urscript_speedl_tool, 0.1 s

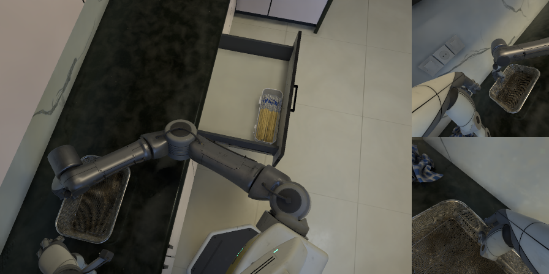R -427 1105 213, 35 92 -16, -94 35 -6, 0, tips 23 67 117, 25 78 137, 7 74 135, -12 69 132. L -325 865 14, 0 100 0, 83 0 -56, 104, tips 9 10 133, 25 -112 135, 6 -113 135, -11 -113 131. Base. Camera 2004, 0 93 36, 100 0 0

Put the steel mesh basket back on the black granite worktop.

speedl(in_tool([0.000, 0.000, 0.000, 0.00, 0.00, 0.00]), a=5) # right
rq_move(208) # right
set_thumb([-0.010, -0.060, 0.050]) # right
set_index([-0.010, 0.000, 0.000]) # right
set_middle([0.000, -0.010, -0.010]) # right
set_ring([0.010, -0.010, -0.010]) # right
speedl(in_tool([0.000, 0.000, 0.000, 0.00, 0.00, 0.00]), a=5) # left
rq_move(0) # left
set_thumb([0.000, 0.000, 0.000]) # left
set_index([0.000, 0.000, 0.000]) # left
set_middle([0.000, 0.000, 0.000]) # left
set_ring([0.000, 0.000, 0.000]) # left
set_base([0.000, 0.000, 0.00])
